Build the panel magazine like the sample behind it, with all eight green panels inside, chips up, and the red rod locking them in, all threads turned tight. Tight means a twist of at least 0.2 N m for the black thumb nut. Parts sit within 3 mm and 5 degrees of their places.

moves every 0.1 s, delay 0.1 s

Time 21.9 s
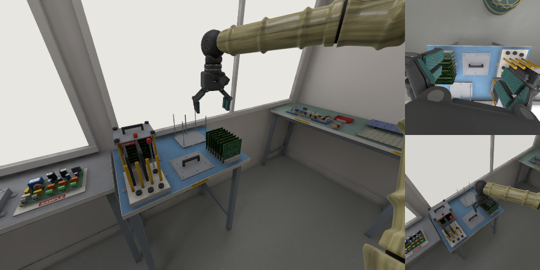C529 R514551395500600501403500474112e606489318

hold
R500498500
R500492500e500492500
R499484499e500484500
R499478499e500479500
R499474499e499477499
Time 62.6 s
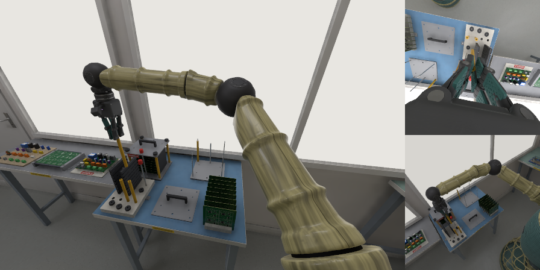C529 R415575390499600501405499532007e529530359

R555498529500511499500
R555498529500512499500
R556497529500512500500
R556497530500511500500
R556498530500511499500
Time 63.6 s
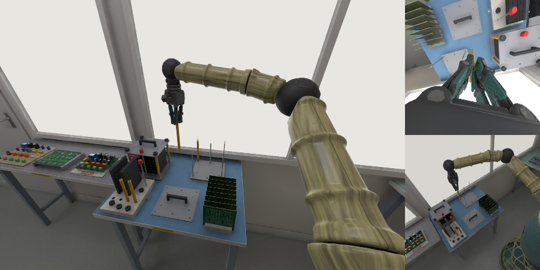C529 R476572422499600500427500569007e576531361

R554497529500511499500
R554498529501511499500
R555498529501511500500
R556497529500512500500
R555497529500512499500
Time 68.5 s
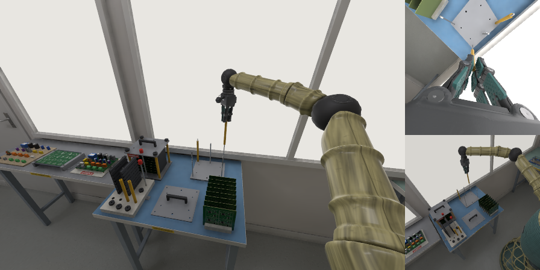C529 R541585456500600500466500594007e606542356

hold
R500508500
R499518499
R499531499
R500540500
R500547499
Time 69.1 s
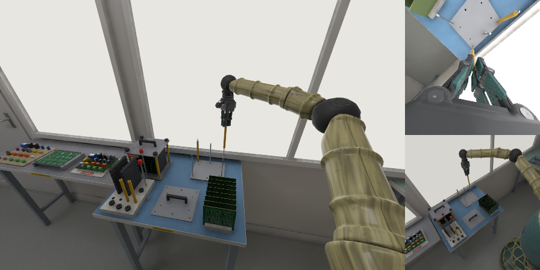C529 R541595456500600500466500594007e607544356

R499547499e507521503
R499546499e505521504
R499544499e505519502
R499537499e503516502
R499528499
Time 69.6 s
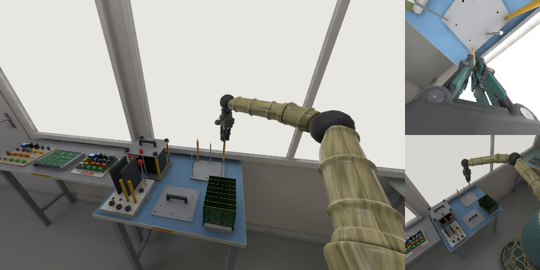C529 R541620456500600500466500594007e610555358

R499517499
R499510499
R499504499
hold
hold
R499501499500500500521
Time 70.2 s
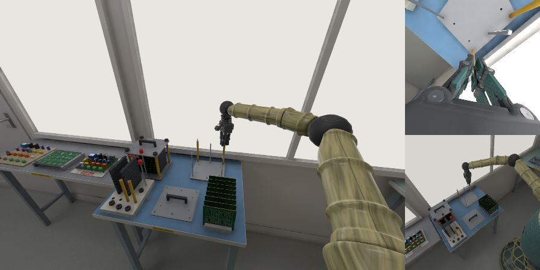C529 R541627456500600500466500594007e610559358

hold
hold
hold
hold
hold
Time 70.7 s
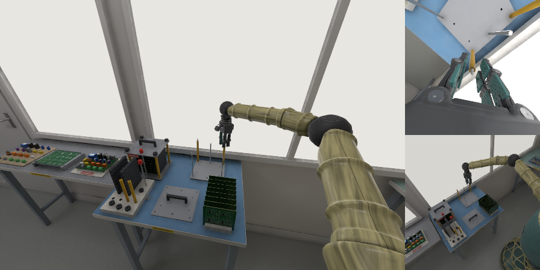C529 R541628455500600500466500594028e610559358

R499494500
R499486500
R496477498
R492470494500499500500
R480470488500496500500
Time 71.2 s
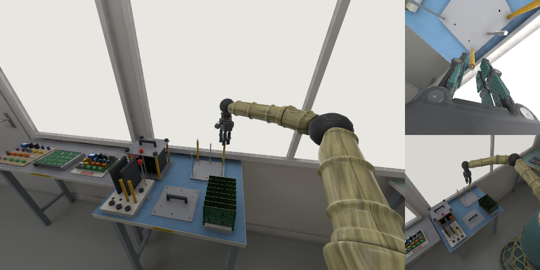C529 R540623455500600500466500594028e610557358

R466476480500492500500
R455487474500490500504
R450494471500489500500
R448498469500488500500
R448500469500488500500
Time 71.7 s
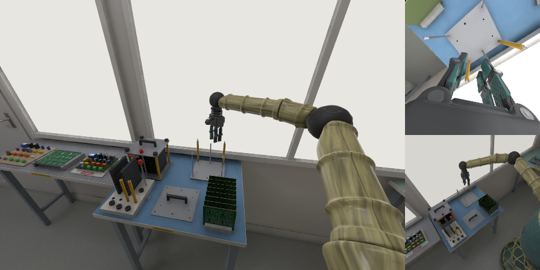C529 R522612445500600501453499588032e606551358

R448500469499489500500e479499508
R447500469499489500500
R448500470500489500500
R448500469500488501500
R448499469499488501500
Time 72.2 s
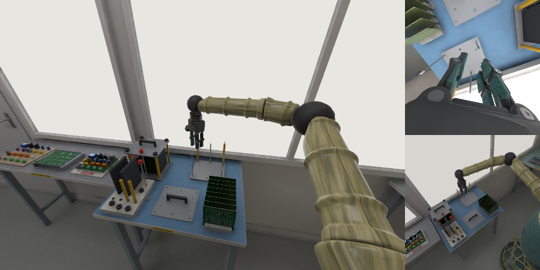C529 R494613429501600501435500576032e594548362

R448499469499489500500
R448499470500489500500
R448500469500488501500
R448500469500488501500
R449500470500489500500e462501505
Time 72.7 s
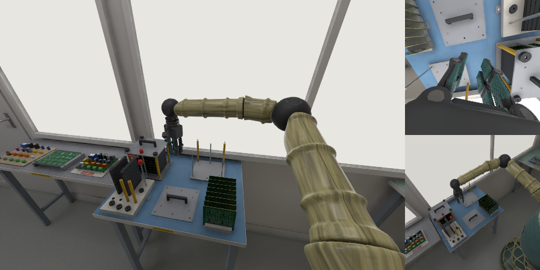C529 R466613412500600500420500560032e576546366

R448499470500489500500
R448500469500488501500
R449500469500488501500
R449500469500489500500
R448500470500489500500
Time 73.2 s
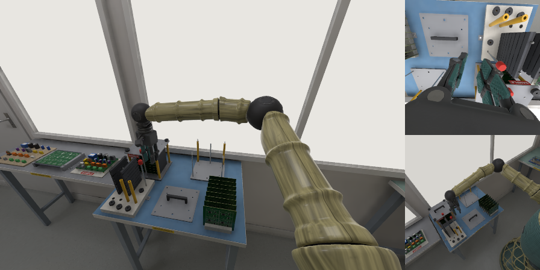C529 R438613396500600501409500541032e554546368

R448500470500489501500
R451500470500489501500
R456501473500490500500
R467506480500492500500
R483512490
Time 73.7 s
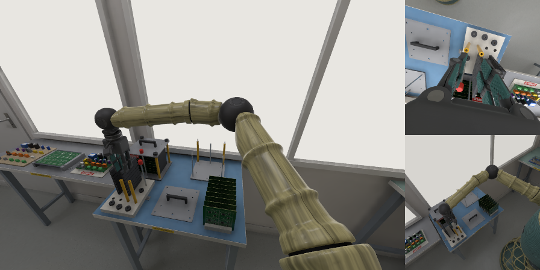C529 R412613381500600500403500522032e530546365

R496511498
R501505500
hold
R499500499
hold
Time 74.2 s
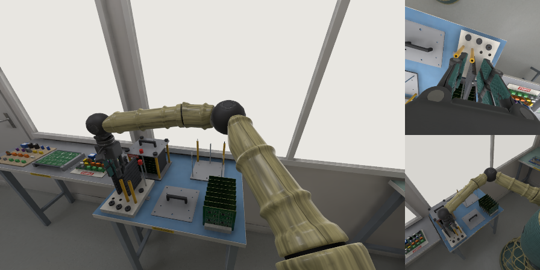C529 R407617378500600500402500519032e526548365

hold
R501500501
R502500501
R503500501
R501500500
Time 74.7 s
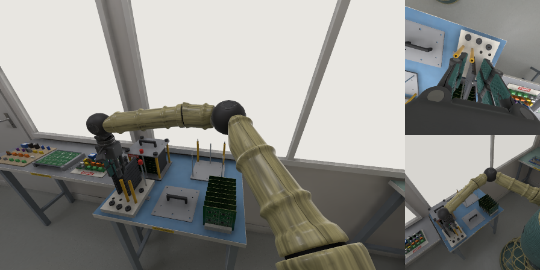C529 R407617379500600500402500519032e526548365

hold
hold
hold
hold
hold
hold
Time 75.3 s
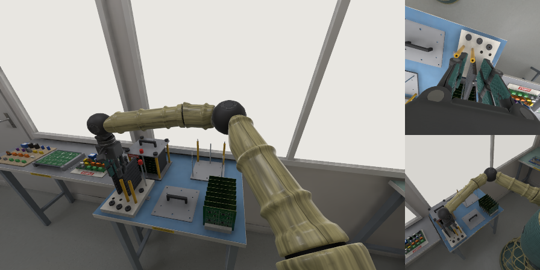C529 R408617379500600500402500519032e526548365

hold
R499500499
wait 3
R500507499
R500516499
R500522499
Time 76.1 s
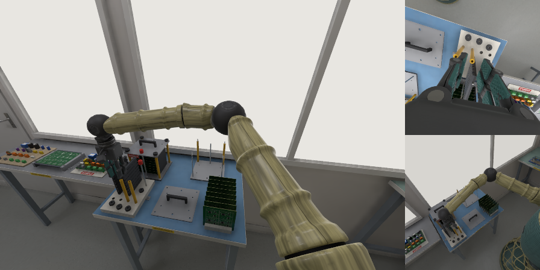C529 R407619379500600500402500519032e526549365

R500522499
R500520499
R500516499
R500509500
hold
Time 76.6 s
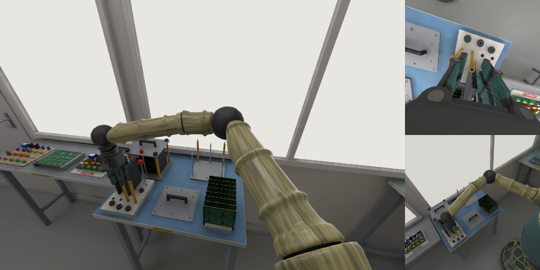C529 R407629378500600500402500519032e526554366

hold
R500499500500500500468
hold
hold
hold
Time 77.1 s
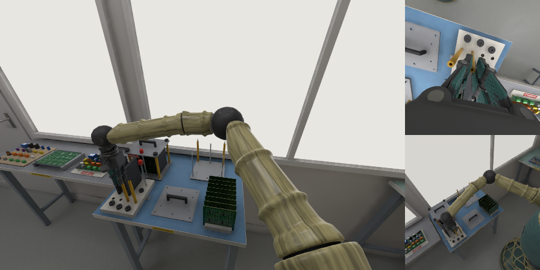C529 R407630378500600500402500519010e526555367

hold
hold
R500491500
R500481500
R500466500
R500456499
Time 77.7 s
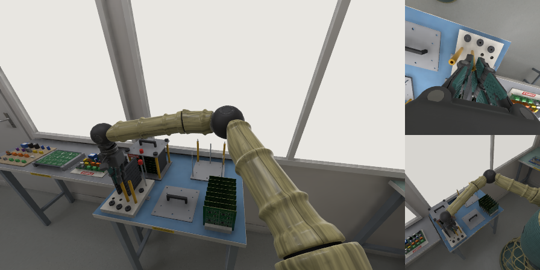C529 R407626378500600500402500519009e526553366

R499447500
R500442500
R503440501500501500500
R508442504500503500500
R521454513500508500500
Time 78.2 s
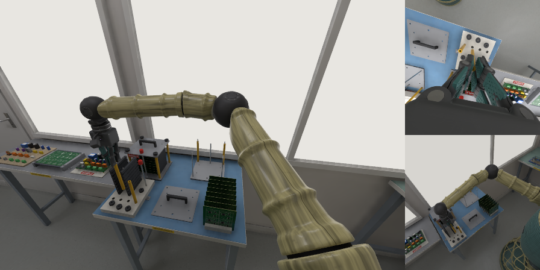C529 R408598379500600500402500520007e527539362

R535466522500513500500
R546479528499516500500
R550486530499518500500
R550491530500518499500
R550491529500518499500
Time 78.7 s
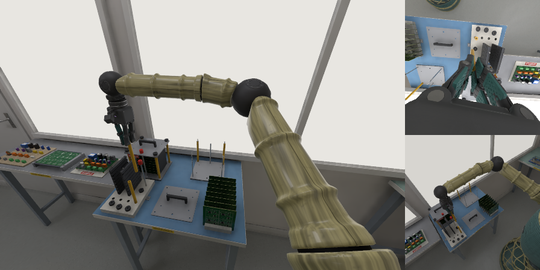C529 R427581390499600500409499542007e543531362

R550491529500519499500
R551491530500519500500
R551491531500519500500
R552490531500519499500
R550490529500518499500
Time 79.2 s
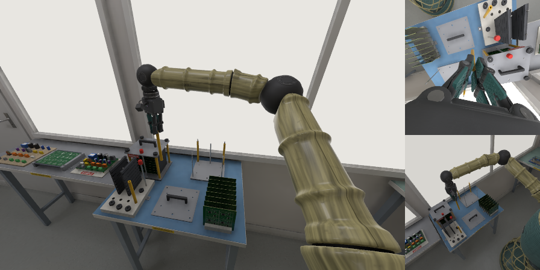C529 R454577406499600500429500571007e566529361

R549490529501518499500e532501495
R550491530501518499500
R548492529500518500500
R539500523500515500500
R527509515500510499500
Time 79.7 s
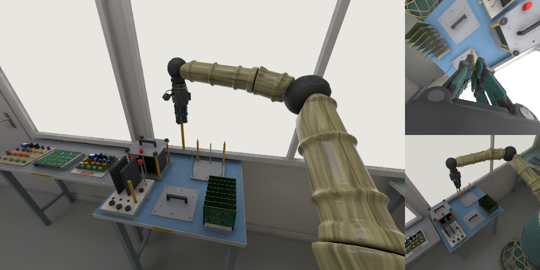C529 R481571421500600500457500590007e583529358

R514515508500505499500
R503514502
R499509500
R499503499
hold
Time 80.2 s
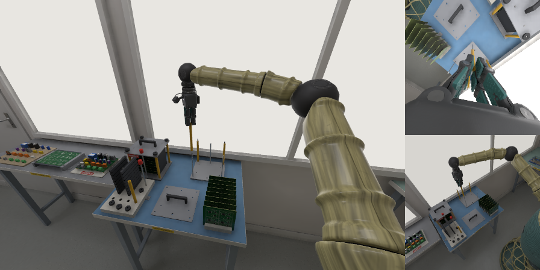C529 R489577426500600500466500594007e587531358

hold
hold
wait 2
R500503500
R500507501
R500508501
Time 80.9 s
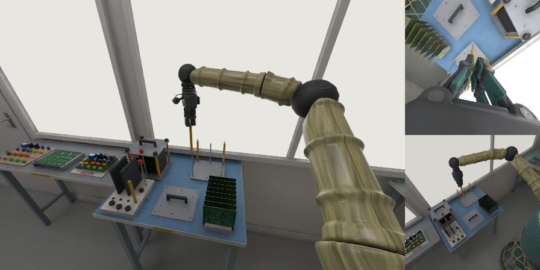C529 R489578426500600500466500594007e588532358

R500506500
R500504499
R500503499
hold
hold
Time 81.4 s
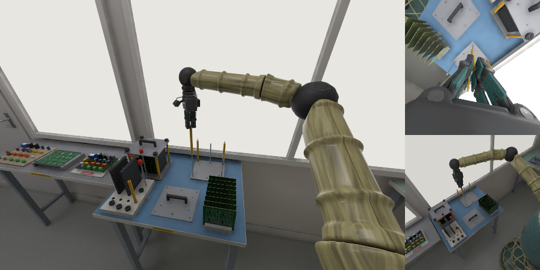C529 R489581426500600500466500594007e588533359

hold
hold
R499504500
R499508500
R500510500
R500507499
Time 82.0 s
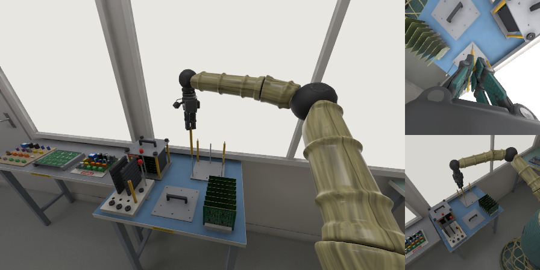C529 R489584426500600500466500594007e588534359

R500504499
hold
hold
hold
R499508499
R499518499
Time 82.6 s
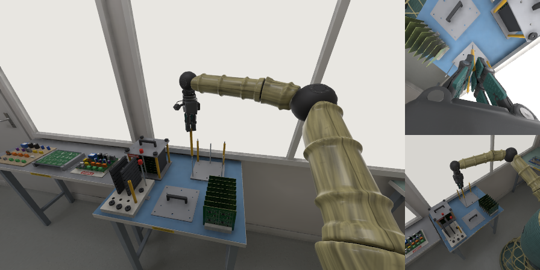C529 R489586426500600500466500594007e589535359

R500532500
R500541500
R500546500
R500547499
R500546499
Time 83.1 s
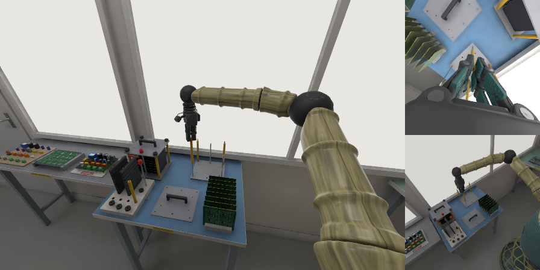C529 R489603426500600500466500594007e590541361

R500544499
R500538499
R499529499
R499517499
R499510499e501508502
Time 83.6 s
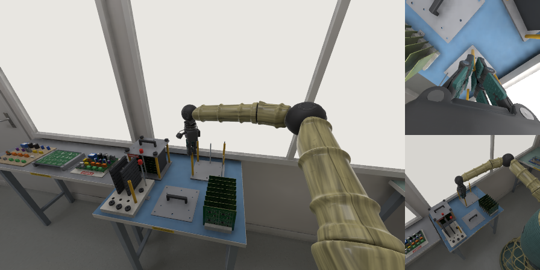C529 R489625426500600500466500594007e590550364

hold
R499501499
hold
hold
R499501499500500500521
hold
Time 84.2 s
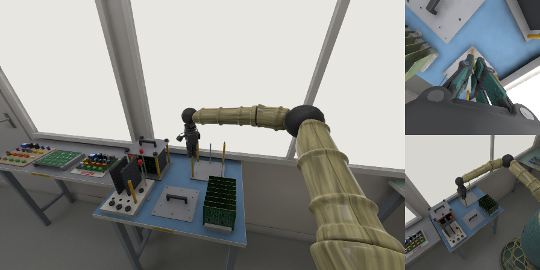C529 R489628426500600500466500594007e591552364

hold
hold
R500494500
R499485499
R494476496500497500500
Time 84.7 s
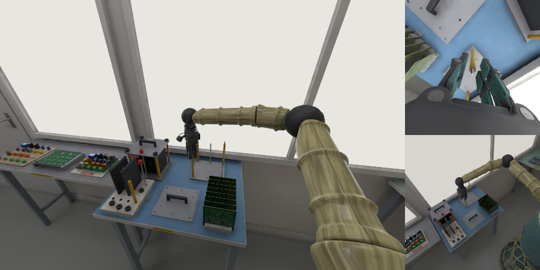C529 R489627426500600500466500594028e591552364

R486471490500494500500
R473474481500489500504
R460483471500484500500
R450492465500480500500
R448497463500478500500
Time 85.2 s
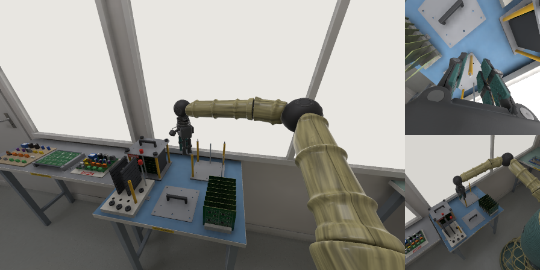C529 R478615418500600500452500588032e585546364

R448498462500478500500
R448498463500478500500
R446498462500478500500e459503505
R446498462499478500500e458505504
R447498462499478501500e458500501
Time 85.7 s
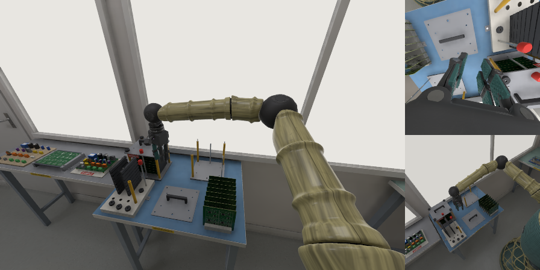C529 R450614399501600501421500561032e565545367

R448498463500478501500e457501500
R449498463500479501500e456503499
R452500466500481501500
R464504475500485501500
R483511487500492500500
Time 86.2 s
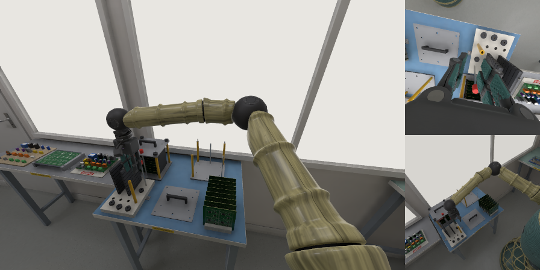C529 R423613380500600500403500526032e542546367

R496511497
hold
hold
R500500499
hold
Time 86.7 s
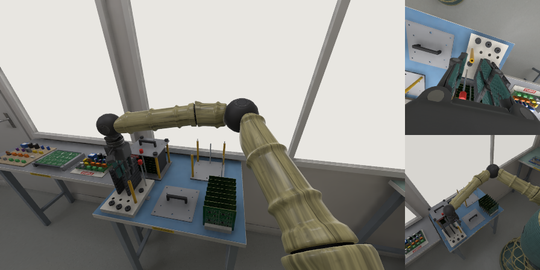C529 R418617376500600500402500519032e537547367

hold
R501500501
R501500501
hold
hold
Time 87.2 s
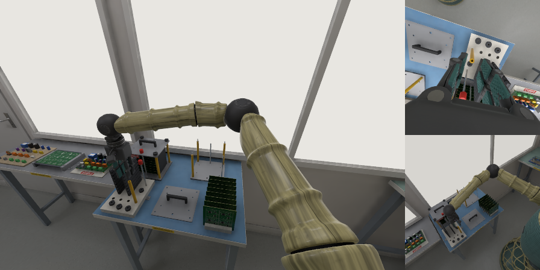C529 R418617376500600500402500519032e537547367

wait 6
R499500499
hold
hold
hold
R500507499
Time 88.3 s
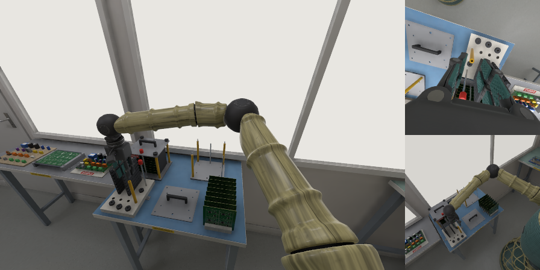C529 R418617376500600500402500519032e537548367

R500515499
R500522500
R500523500
R500521499
R500516499
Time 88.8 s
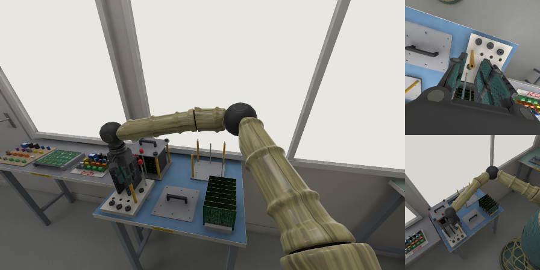C529 R418626376500600500402500519032e537551368

R500509499
hold
R500500500
R500499500500500500468
hold
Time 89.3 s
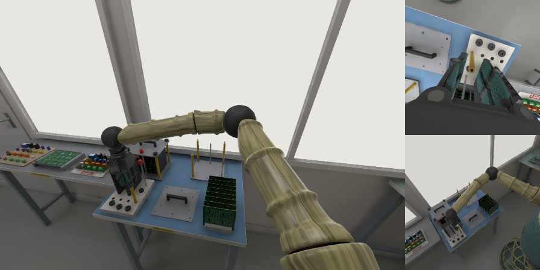C529 R418630376500600500402500519032e536554369

hold
hold
hold
hold
R500491500
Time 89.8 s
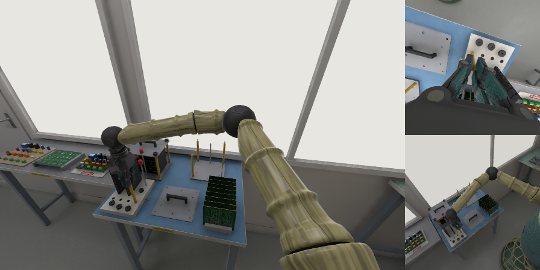C529 R418630376500600500402500519009e536554368

R501480500
R505468502500501500500
R511462504500503500500
R525462509500506500500
R538466514500510500500
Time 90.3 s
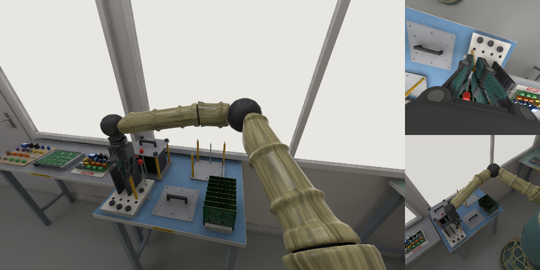C529 R422615377500600500402500522008e540547367

R549471519500513500500
R555476520499514500500
R556479520499514499500
R555480520500514499500
R555479520500515499500
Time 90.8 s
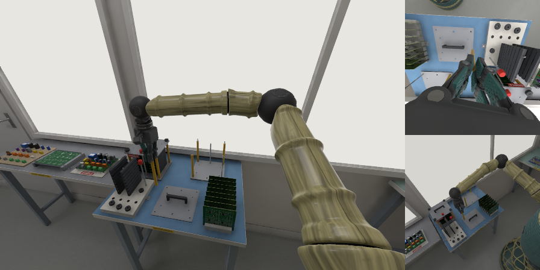C529 R449602387499600500411499545007e564539365

R556479521500515499500
R556479521500514499500e547496489
R556479521500514499500
R557478521500515499500
R556478520500515500500
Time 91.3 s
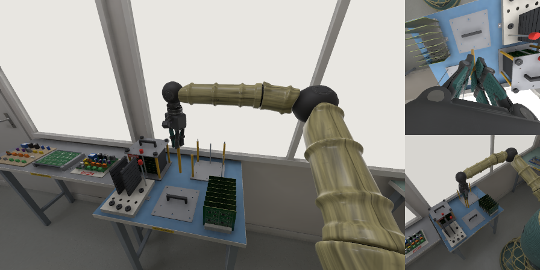C529 R479591398500600500426500567007e590536359

R555479520500514500500
R554479521500514499500
R554479521500515499500
R554479520500515499500e532502484
R555478520500514499500
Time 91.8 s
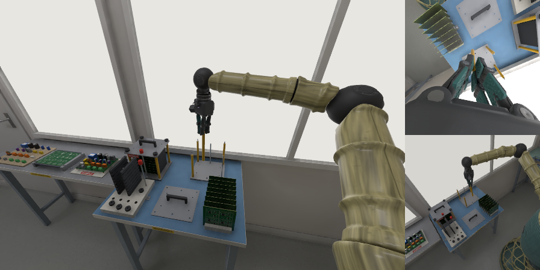C529 R509579409499600500447500585007e611534350

R554480520500514499500
R545489516500512499500
R533500512500509499500
R517510507
R505514503
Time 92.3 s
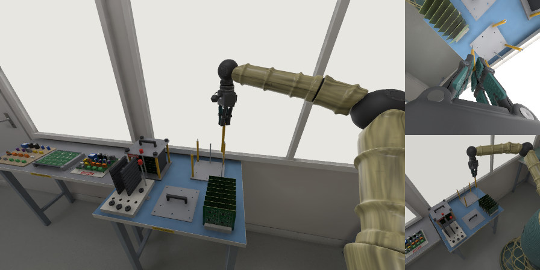C529 R533574417500600500466500594007e624535343

R499511500
R499504499500501500500
hold
hold
hold
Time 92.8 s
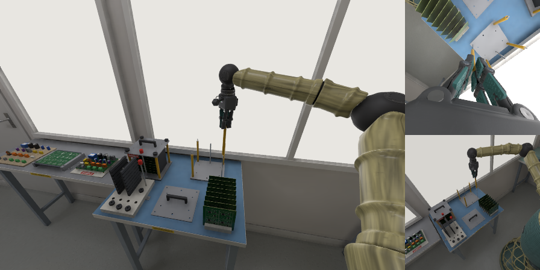C529 R533578417500600500466500594007e625537343

hold
R499499499
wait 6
R499502500
R500505500
R500506499
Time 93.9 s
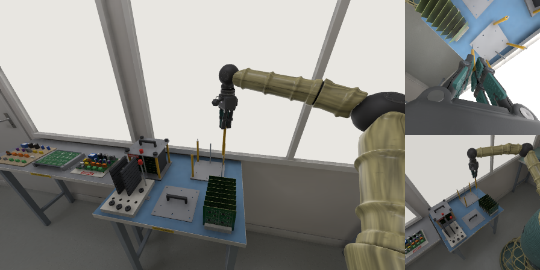C529 R533578417500600500466500594007e625537343

R500505499
R499504499
R499503500
hold
hold
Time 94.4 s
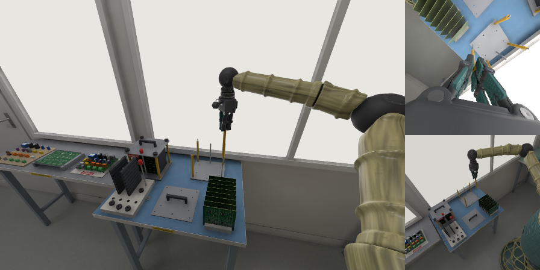C529 R533581417500600500466500594007e626538343

hold
R499503499
R499507499
R500510499
R500508500
R499505500
